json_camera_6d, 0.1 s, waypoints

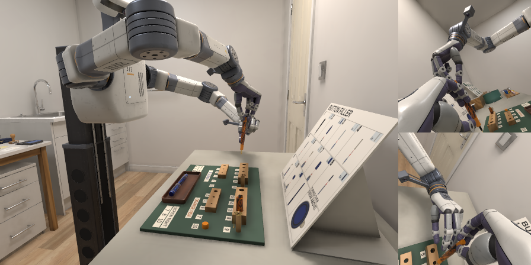R 166 -55 828, 3 98 19, 85 -12 52, 5, tips 15 37 124, 24 57 126, 6 56 125, -10 43 56, -22 41 52. L 163 11 867, -27 64 -72, -2 75 67, 31, tips 15 -24 125, 24 -69 126, 7 -70 125, -10 -40 66, -21 -39 60. Base. Camera 1121, -3 -98 -18
{"right": {"position": [0.166, -0.055, 0.828], "rotation": [-0.531, -0.147, 0.834, 0.847, -0.124, 0.517], "gripper": 0.005, "thumb": [0.015, 0.037, 0.124], "index": [0.024, 0.057, 0.126], "middle": [0.006, 0.056, 0.125], "ring": [-0.010, 0.043, 0.056], "little": [-0.022, 0.041, 0.052]}, "left": {"position": [0.163, 0.011, 0.867], "rotation": [-0.961, -0.197, 0.192, -0.019, 0.745, 0.667], "gripper": 0.031, "thumb": [0.015, -0.024, 0.125], "index": [0.024, -0.069, 0.126], "middle": [0.007, -0.070, 0.125], "ring": [-0.010, -0.040, 0.066], "little": [-0.021, -0.039, 0.060]}, "base": [0.000, 0.000, 0.000]}

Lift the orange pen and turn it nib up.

{"right": {"position": [0.169, -0.066, 0.839], "rotation": [-0.531, -0.146, 0.835, 0.847, -0.125, 0.517], "gripper": 0.000, "thumb": [0.016, 0.045, 0.122], "index": [0.023, 0.052, 0.124], "middle": [0.006, 0.053, 0.124], "ring": [-0.010, 0.043, 0.056], "little": [-0.021, 0.041, 0.052]}, "left": {"position": [0.161, 0.006, 0.873], "rotation": [-0.943, 0.209, 0.258, 0.324, 0.749, 0.578], "gripper": 0.032, "thumb": [0.015, -0.024, 0.125], "index": [0.024, -0.069, 0.126], "middle": [0.006, -0.070, 0.125], "ring": [-0.010, -0.040, 0.065], "little": [-0.022, -0.040, 0.059]}, "base": [0.000, 0.000, 0.000]}
